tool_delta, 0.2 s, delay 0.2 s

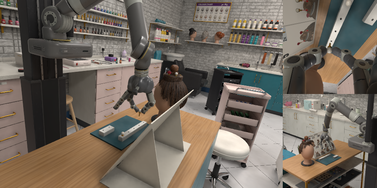R 28 316 760, 7 98 20, -96 1 30, 10, tips 0 -19 175, 30 110 169, 0 14 177, -30 109 169. Base. Camera 454, 3 30 95, 99 -11 0

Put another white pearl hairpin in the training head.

R466449424490499454490t500506498i500498501m500490496r500491505
